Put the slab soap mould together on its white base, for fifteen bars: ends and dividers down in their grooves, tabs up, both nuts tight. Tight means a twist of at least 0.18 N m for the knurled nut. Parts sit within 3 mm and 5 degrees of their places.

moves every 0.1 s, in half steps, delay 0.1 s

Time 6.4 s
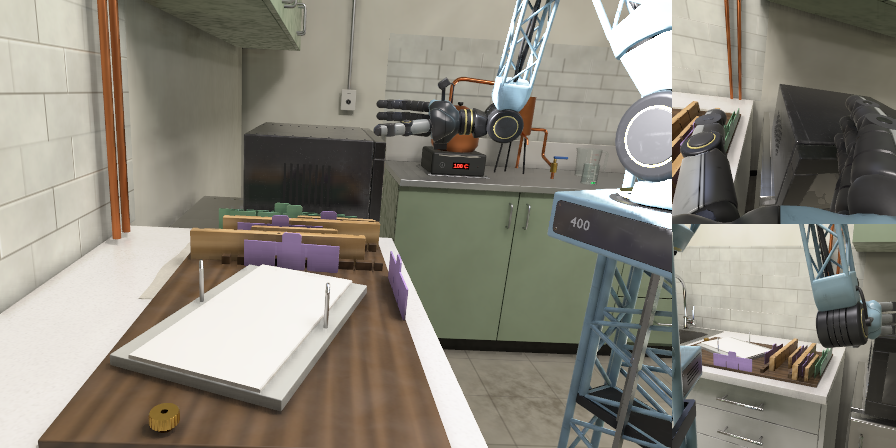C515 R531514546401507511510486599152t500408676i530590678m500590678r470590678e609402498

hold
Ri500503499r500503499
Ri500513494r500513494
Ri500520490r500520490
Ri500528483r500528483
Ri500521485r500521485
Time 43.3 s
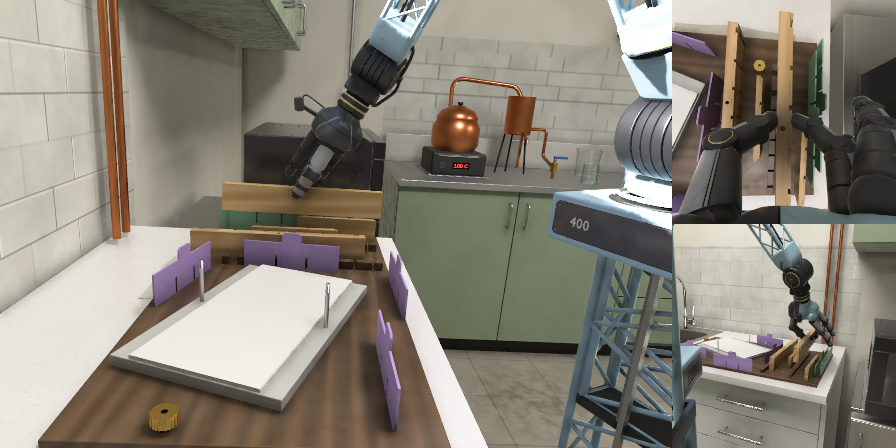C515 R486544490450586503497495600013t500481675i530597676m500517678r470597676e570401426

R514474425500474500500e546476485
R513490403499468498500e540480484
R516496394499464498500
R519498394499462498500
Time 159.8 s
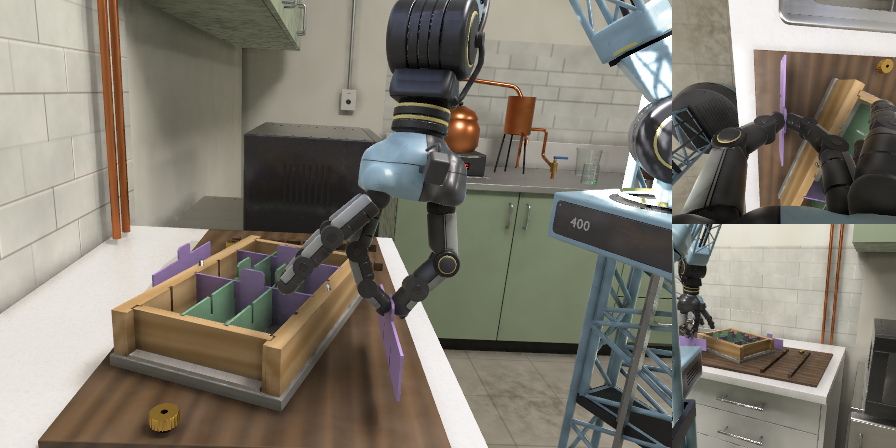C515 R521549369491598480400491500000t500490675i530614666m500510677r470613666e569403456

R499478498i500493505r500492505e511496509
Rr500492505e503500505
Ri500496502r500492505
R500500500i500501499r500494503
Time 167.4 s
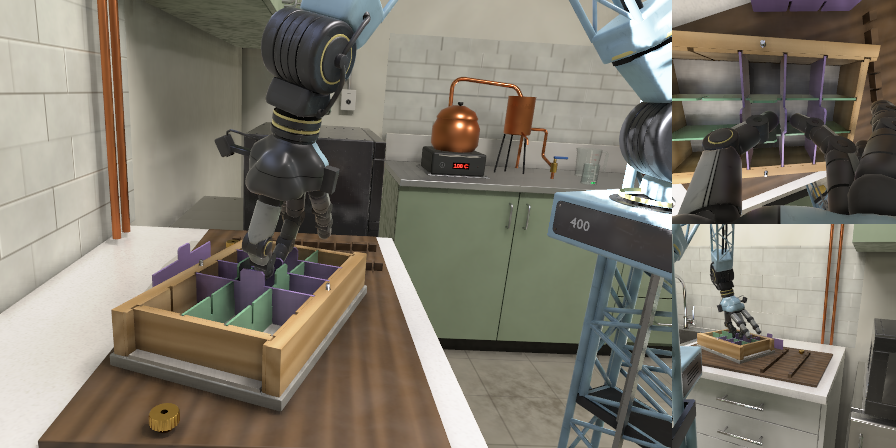C515 R483554405485597518534488593015t500480676i530617663m500518678r470618662e562406439

R490448507497510499500r500504496
R480450514496520498500r500503498
R469470519497530495500i500502498
R465492520497536495500r500504496
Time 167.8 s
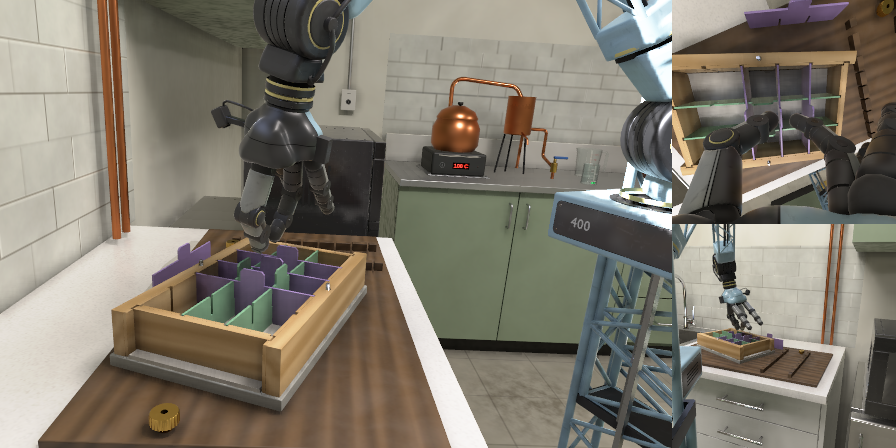C515 R481544407487598518543489590014t500480676i530624658m500518678r470622660e566404441

R463504521497540495500r500504497
R463504523498540497500
R464502522497540495500r500502498
R463502521495538496500
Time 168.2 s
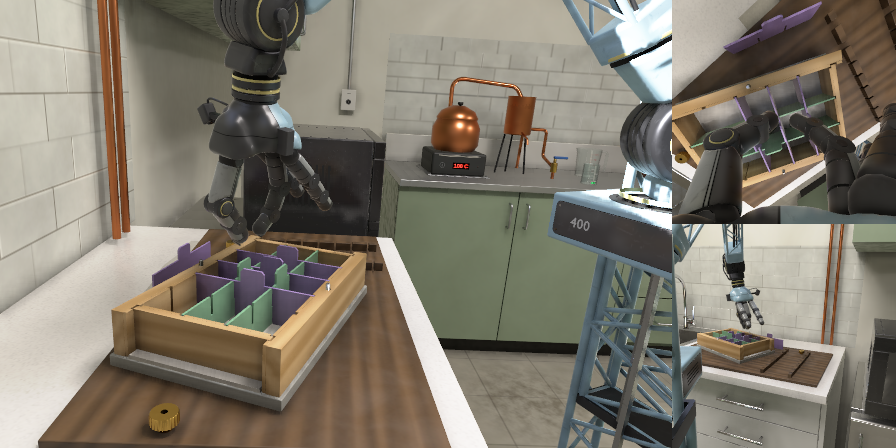C515 R473544412497598518568489573014t500480676i530625657m500518678r470625657e559409442

R463502523495538496500
R464502525498538497500
R464504522498538497500e467532526
R463504521496538498500e464536540
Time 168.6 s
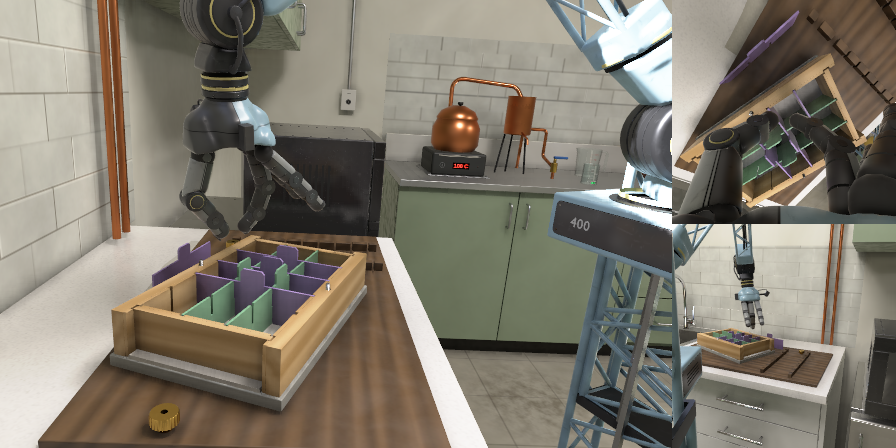C515 R466545416503599516583489555014t500480676i530625657m500518678r470625657e554413444

R464504525494540499500e467536547
R463502523494540499500e472534544
R464502522494538499500e474534543
R464502522493538500500e476534543
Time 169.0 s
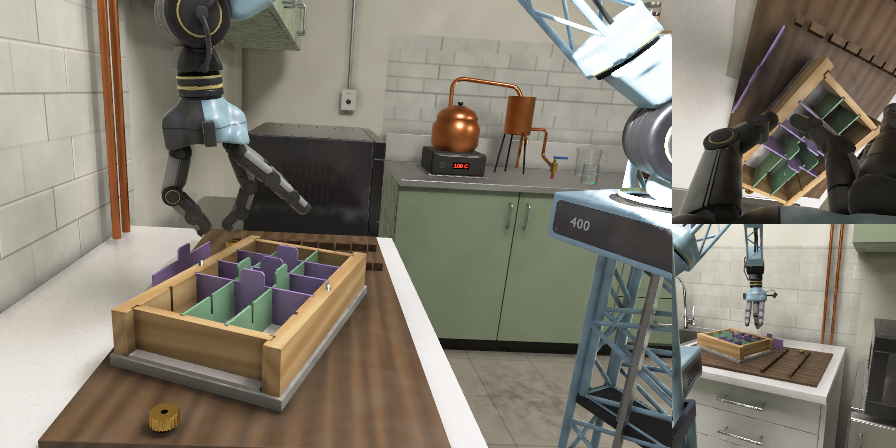C515 R459545420508599511595489530014t500480676i530625657m500518678r470625657e547420452

R466502524494538502500e478536545
R466502524496540501500e479538544
R464504522494538499500e478538542
R464504522493538500500e480538541
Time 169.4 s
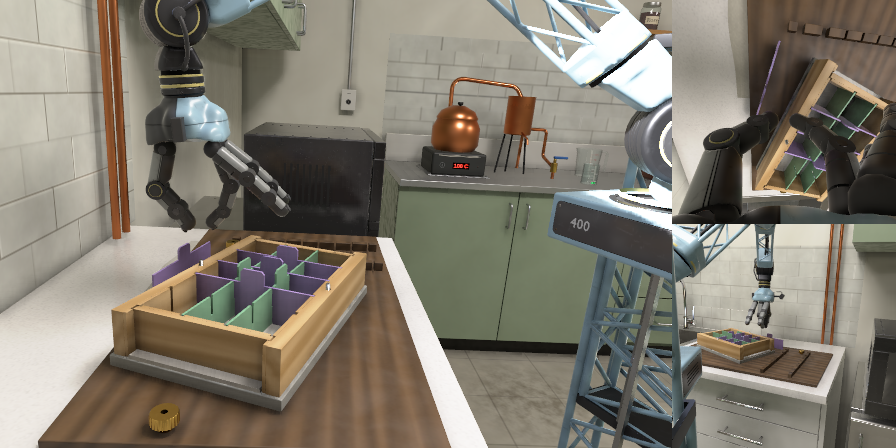C515 R452546424510599504599490504014t500480676i530625657m500518678r470625657e543427460

R467508523494536502500e482538541
R473514521496532501500e482540541
R481526511497522499500e482540537
R487536506497512499500
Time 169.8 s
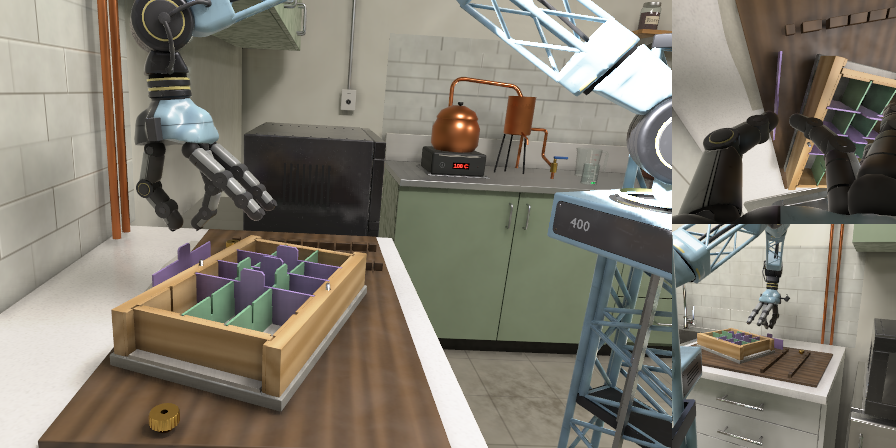C515 R446548429511599498598489481014t500480676i530625657m500518678r470625657e539435468

R497530502
R500512500
hold
hold
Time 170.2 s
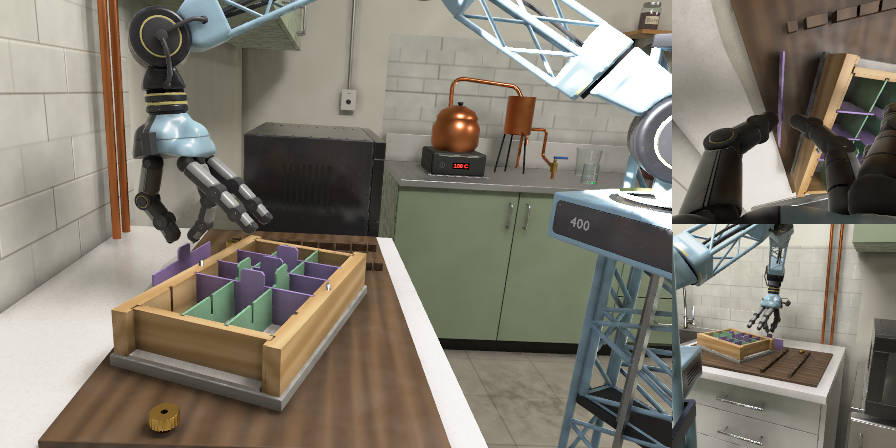C515 R445553429511599497597489478014t500480676i530625657m500518678r470625657e536440472

hold
R500512500501500502500
R500524500501500504500
R500532500
R500526500
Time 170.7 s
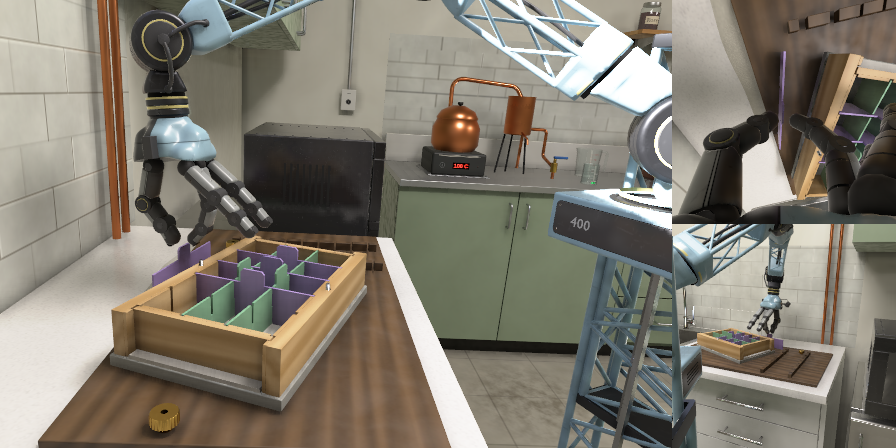C515 R445555429510600498597490478014t500480676i530625657m500518678r470625657e536440472

R500514500
hold
R500500500
Rt500504500m500497500
Rt500506500m500495500
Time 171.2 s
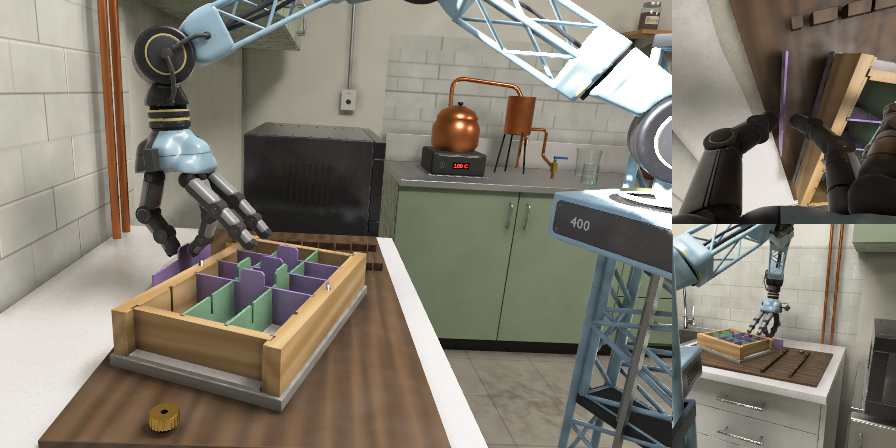C515 R445558429509600497597491478014t500480676i530625657m500518678r470625657e535441472

Rm500495500
Rt500506500m500495500
Rt500506500m500495500
Rm500495500
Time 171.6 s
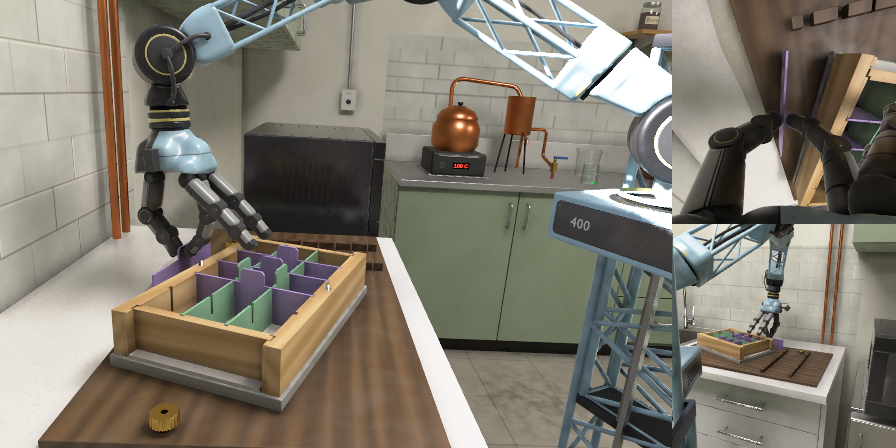C515 R445558429509600497597491478003t500486676i530625657m500512678r470625657e535441472

R502496499t500504498i500499501m500493497r500499501
R500490500t500512493i500494505m500480489r500494505
R500480500t500521488i500493506m500468481r500493506
R500470500t500523487i500492506m500466479r500493506
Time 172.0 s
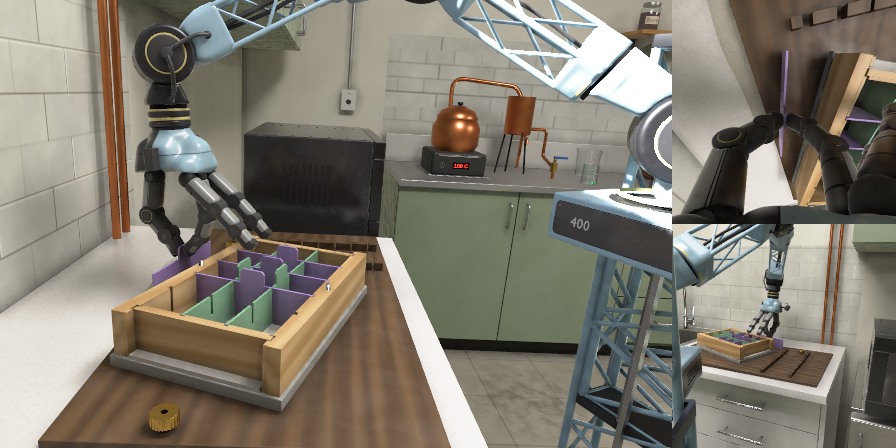C515 R445558429509600497597491478000t500489676i530623658m500510678r470623658e536441472

R500458500i500492506r500492506
R500448500i500492506m500466480r500492506
R500446500i500492505r500492506
R501452502i500492505r500492505
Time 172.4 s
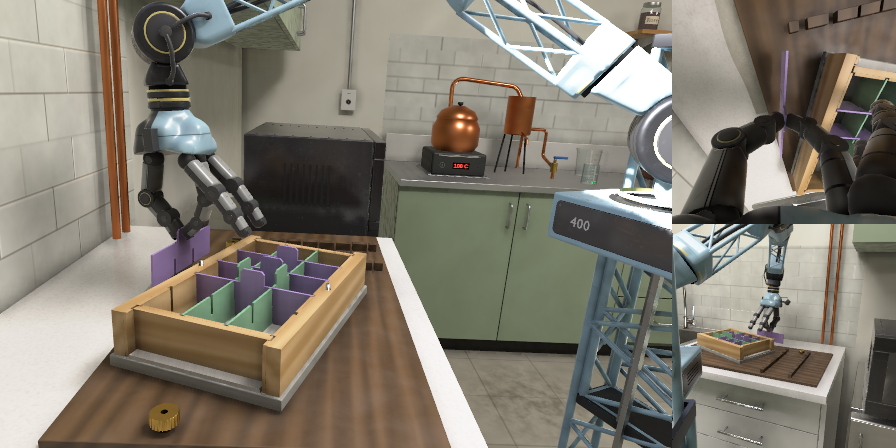C515 R445550429509600497597491478000t500490675i530613666m500509677r470614666e538437472

R501468502502502499500i500492505r500492505
R500486500i500492505r500494504
Ri500492505r500493504
Ri500492504r500496502
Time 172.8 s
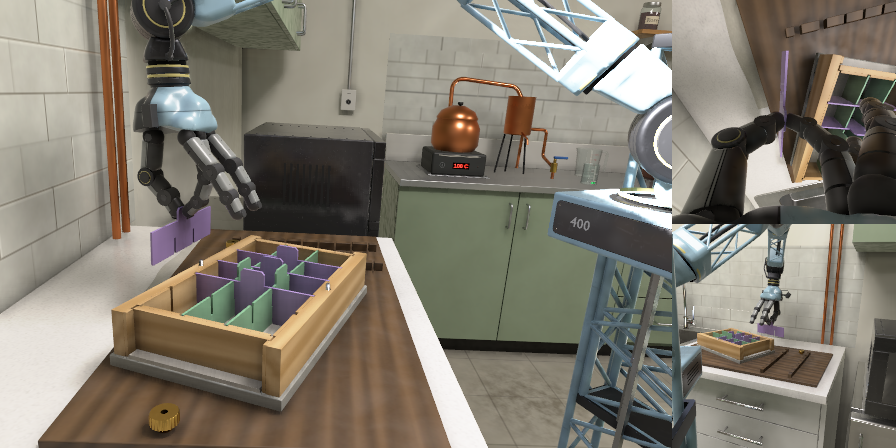C515 R445543429509600498597491477000t500490675i530604672m500509677r470605672e540435471

hold
R500494500r500498501
R502476499
R504456495500504500500
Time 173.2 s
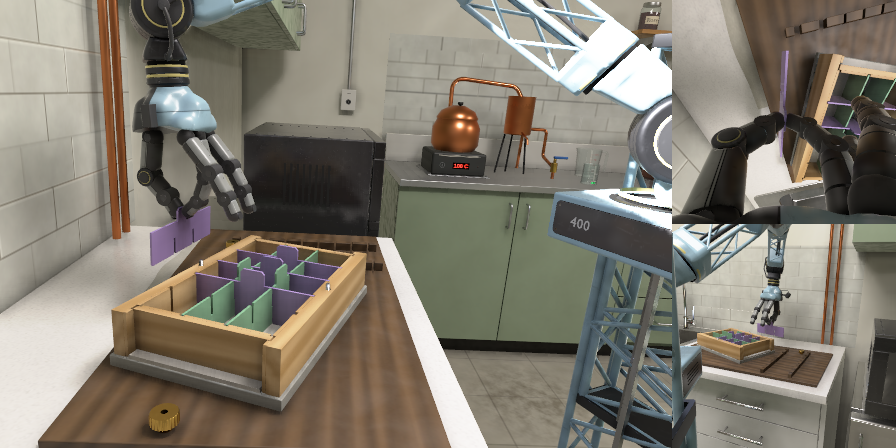C515 R445543429509600498597491477000t500490675i530596676m500509677r470600674e540435471

R509444484500514500500e516482506
R515448473500526500500e517482507
R520468466500534500500e517482500
R524488461499538498500e513486498
